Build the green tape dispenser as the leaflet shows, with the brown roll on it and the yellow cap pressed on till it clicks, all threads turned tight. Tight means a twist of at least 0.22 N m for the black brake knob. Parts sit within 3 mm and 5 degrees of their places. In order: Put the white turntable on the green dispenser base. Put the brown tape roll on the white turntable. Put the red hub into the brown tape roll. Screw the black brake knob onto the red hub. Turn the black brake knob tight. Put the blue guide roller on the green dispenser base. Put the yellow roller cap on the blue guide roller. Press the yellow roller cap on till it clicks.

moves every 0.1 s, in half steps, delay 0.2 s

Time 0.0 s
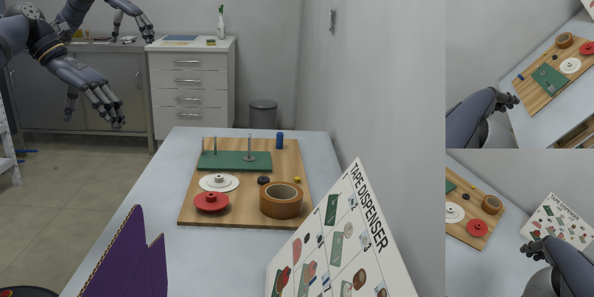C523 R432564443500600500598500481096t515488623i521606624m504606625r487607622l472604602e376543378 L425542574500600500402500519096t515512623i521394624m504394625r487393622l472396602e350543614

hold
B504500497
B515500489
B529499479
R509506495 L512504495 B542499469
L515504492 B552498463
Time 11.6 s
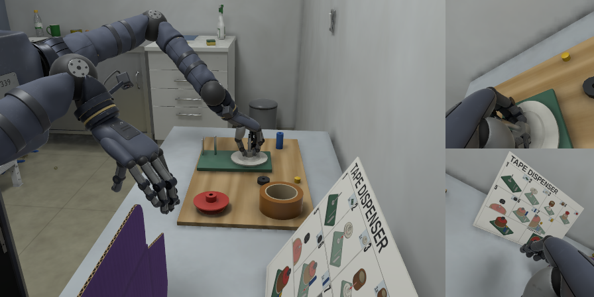C523 R465582397500600500590500457096t515488623i521606624m504606625r487607622l472604602e395561348 L519622531502600502403502477015t516466623i521436625m503434625r488440622l472438609e443531572

Lt500482493i499511496m501508497
Lt499490498i500501499m501505498r500499500
Lt499516504i500474500m501489500r499487502l499495501
Lt501547498i501451492m500459495r499464500l498482500
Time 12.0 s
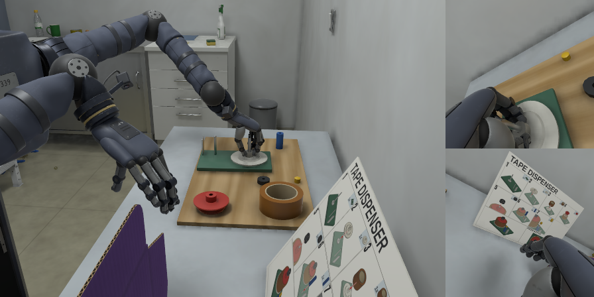C523 R465582397500600500590500457096t515488623i521606624m504606625r487607622l472604602e395561348 L518622531502600502403502477016t516466623i521436625m504434625r488440622l472438609e443531572

Lt500563487i500443485m500443486r500447492l495456491
Lt500550484m500449483r501445483l496447478
Lt498529484r501465484l499460479
Lt500512491i500491494m500490494l501479482
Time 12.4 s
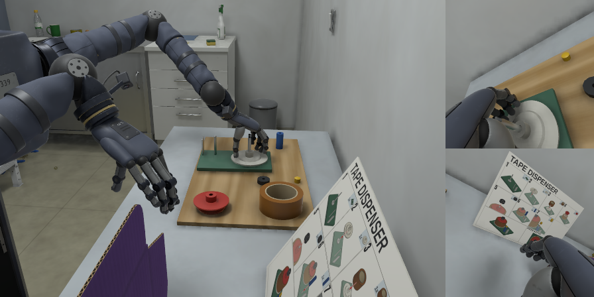C523 R465582397500600500590500457096t515488623i521606624m504606625r487607622l472604602e395561348 L518622531502600502403502477095t516505624i521392620m504398622r487407622l470419610e443531572

Lt500506495m500497498r500493494l502491490
L500496500t500504497i500496497r500496497
L500480500t500502498l501498498
L500460500t500497503i500505504m500504504r500503504l501503503
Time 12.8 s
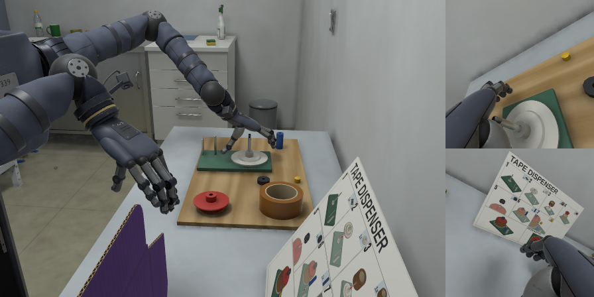C523 R465582397500600500590500457096t515488623i521606624m504606625r487607622l472604602e395561348 L518622531502600502403502477096t515534608i521372608m504370609r487372606l469377586e443531572

L500434500t500488509i500512510m500512510r500512510l503510511
L500416494t500493507i500503502m500502501r500506505l501505505
L508422464t500501500i500502502m500503502r500503502l500499500
L517442432501504501500t500501500i500504503m500504503r500503502l501503503
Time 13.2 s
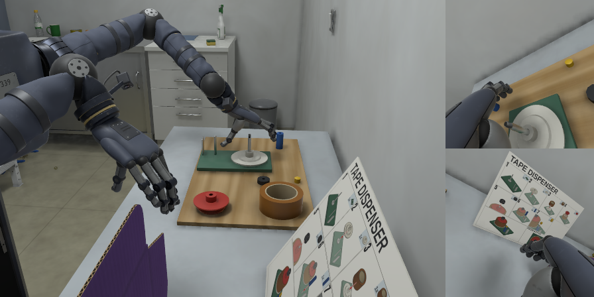C523 R465582397500600500590500457096t515488623i521606624m504606625r487607622l472604602e395561348 L519614532502600502403502477096t515532610i521375611m504374612r487373609l470379588e440530574

L524462409501506501500t500499500i500505504m500505504r500504503
L527472401500506500500t500496502i500505504m500505504
L526478400499508501500t500496502i500502501l500501501
L525480401499510501500t500497502
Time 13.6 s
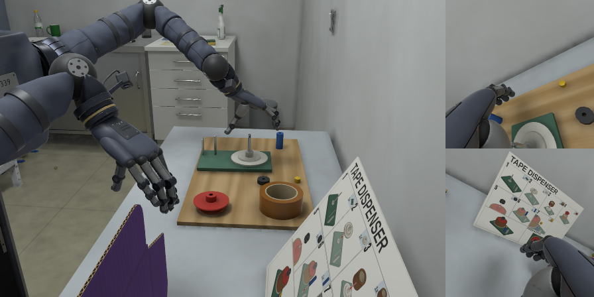C523 R465582397500600500590500457096t515488623i521606624m504606625r487607622l472604602e395561348 L522601519502600502402502479096t515529613i521380616m504380617r487380613l472383593e445520566

L525480401499510501500i500502500m500501500
L525480401497510500500t500493503i500505502m500503501
L525480401497510500500t500499500i500499500m500500499
L525480401497508500500m500499500
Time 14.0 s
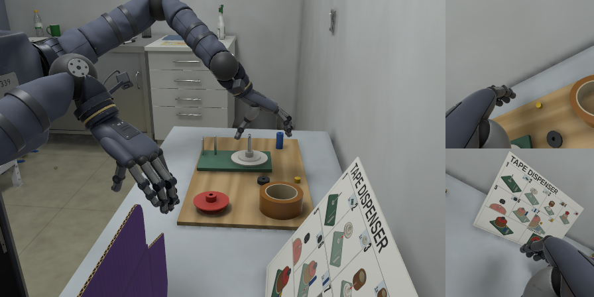C523 R465582397500600500590500457096t515488623i521606624m504606625r487607622l472604602e395561348 L528596495500600502401501487096t515525616i521383617m504382618r487381614l472384594e456512545

L524480404499508501500i500497499e527504428
L521482412500506500500e525516441
L517486432499504499500
L513492454
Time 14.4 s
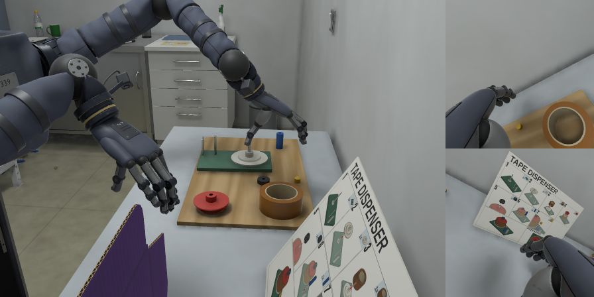C523 R465582397500600500590500457096t515488623i521606624m504606625r487607622l472604602e395561348 L532592476500600500400500492096t515523616i521382617m504381618r487381614l472384594e461512532

L506494479
L500496494
hold
hold
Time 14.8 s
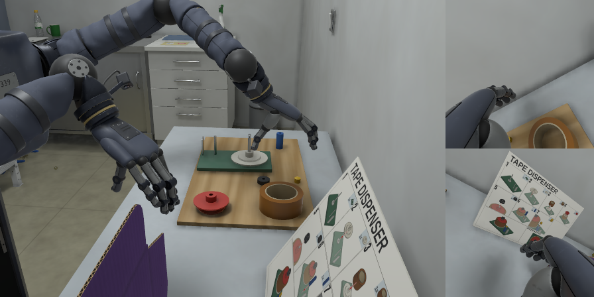C523 R465582397500600500590500457096t515488623i521606624m504606625r487607622l472604602e395561348 L535590465500600500400500494096t515524616i521382617m504381618r487381614l472384594e464514524

L500502500
R500508500e500508500 L500508500e500510500
R500522500e500524500 L500522500e500524500
R500538500e500538500 L500538500e500538500
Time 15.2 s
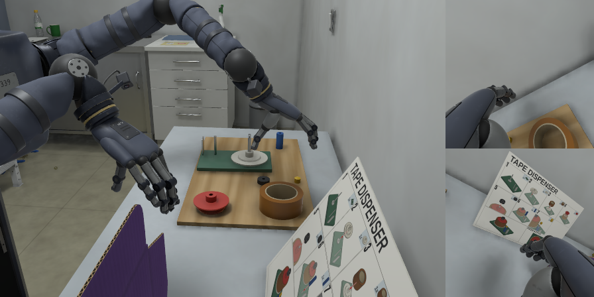C523 R465582397500600500590500457096t515488623i521606624m504606625r487607622l472604602e395562348 L535590465500600500400500494096t515524616i521382617m504381618r487381614l472384594e464514524

R500550500e499546499 L500550500e501546499
R500556500e497550500 L500556500e501550499
R500550500e499548499 L500550500e501548499
R500546500e500546500 L500546500e500546500
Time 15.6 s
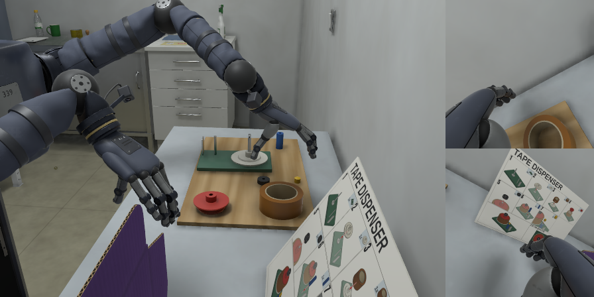C523 R465589397500600500590500457096t515488623i521606624m504606625r487607622l472604602e395568348 L535598465500600500400500494096t515524616i521382617m504381618r487381614l472384594e464521524

R500544500e500546500 L500544500e500546500
R500544500e500546500 L500544500e500546500
R500540500e500544500 L500540500e499544501
R499530501e503536500 L500530500e497538503
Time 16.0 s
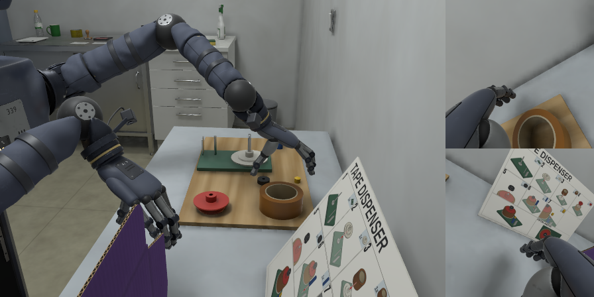C523 R465601397500600500590500457096t515488623i521606624m504606625r487607622l472604602e394581348 L535610465500600500400500494096t515524616i521382617m504381618r487381614l472384594e464534524

R499514501e503522503 L499514501
Re500506500
hold
hold
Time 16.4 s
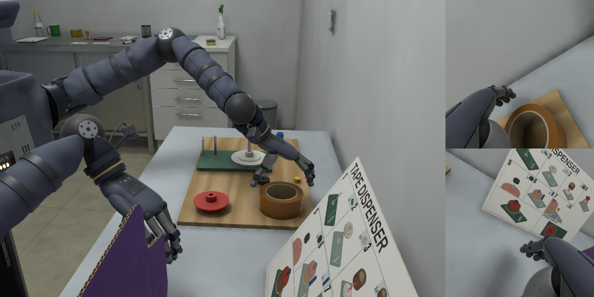C523 R465607397500600500590500457096t515488623i521606624m504606625r487607622l472604602e395586348 L535615465500600500400500494096t515524616i521382617m504381618r487381614l472384594e464539524

hold
L501516499
L500528500
L500534500
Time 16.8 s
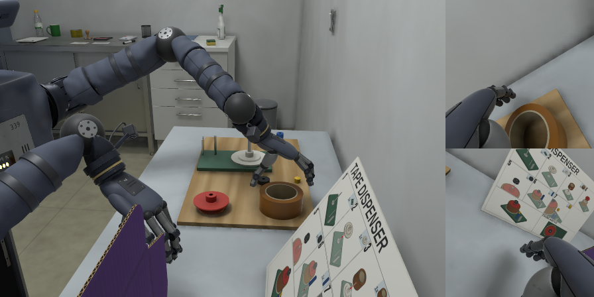C523 R465607397500600500590500457096t515488623i521606624m504606625r487607622l472604602e395586348 L535615465500600500400500494096t515524616i521382617m504381618r487381614l472384594e464539524

L500530500
L501518501
hold
hold
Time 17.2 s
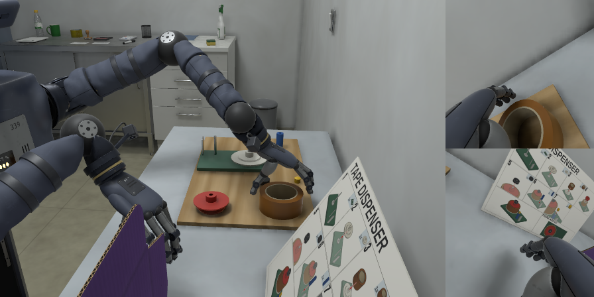C523 R465607397500600500590500457096t515488623i521606624m504606625r487607622l472604602e395586348 L535621465500600500400500494096t515524616i521382617m504381618r487381614l472384594e465541523

hold
Lt500494505i500509506m500509506r500508505l500508506
Lt500489507i500513507m500513507r500512507l500511508
Li500515507m500513506r500512507l500511508
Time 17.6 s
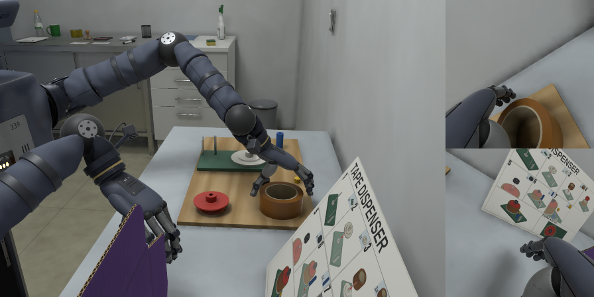C523 R465607397500600500590500457096t515488623i521606624m504606625r487607622l472604602e395586348 L536622465500600500400500494096t515524616i521382617m504381618r487381614l472385594e465541523

Lt500490504i500508503m500506502r500511503l500505504
Lt500496502i500501500m500499500r500505501l500503502
Lt501481505i500507502m500503500r500503500l500503502
Lt501466506i499515504m500508501
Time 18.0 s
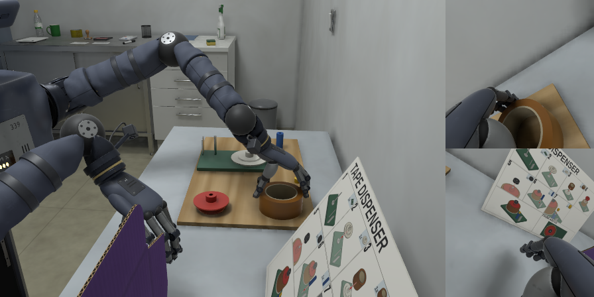C523 R465607397500600500590500457096t515488623i521606624m504606625r487607622l472604602e395586348 L536622465500600500400500494096t515517621i521392623m504393625r488396621l472396602e465541523

L500502500t502454505i499522505m500512501
L501496501t502456505r500507501
L501482501t501457504i499525506m501515502r500508502l500501500
L499458511t500459503i499526506m501516502r501509502
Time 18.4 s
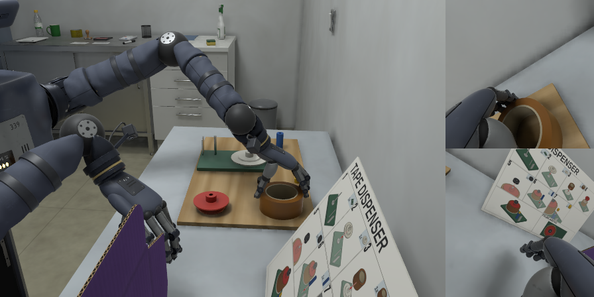C523 R465607397500600500590500457096t515488623i521606624m504606625r487607622l472604602e395586348 L535622465500600500400500494096t515512623i522391623m504392624r487396621l472399604e465541523

L493434528500498500500
R497498500 L486422550500496500500r501506501
L480428571500494500500
L479444588500494500500
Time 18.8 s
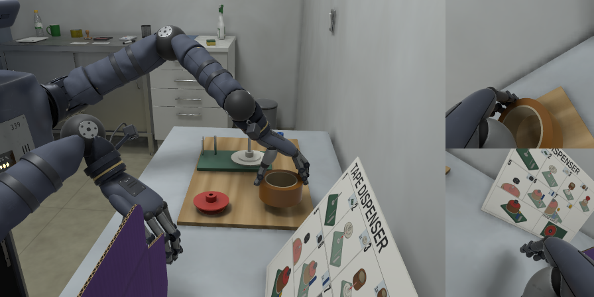C523 R465607397500600500590500457096t515488623i521606624m504606625r487607622l472604602e395586348 L535612470500600500400500493096t516513623i522392623m504393625r487398622l472400604e463538527

L477456598500492500500
L475464602500492500500
L474466600501492501500t498458504
L474468600501490501500
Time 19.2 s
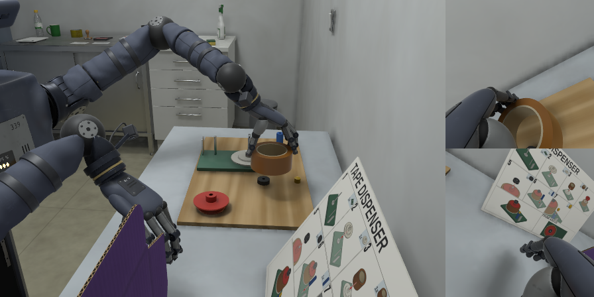C523 R465607397500600500590500457096t515488623i521606624m504606625r487607622l472604602e395586348 L530601489500600499401500488096t516513623i522392623m504393625r487397622l472400604e455533544

L475470602501490501500
L475474602501492501500e453542579
L475476605500492500500e451554578
L477496598500494500500
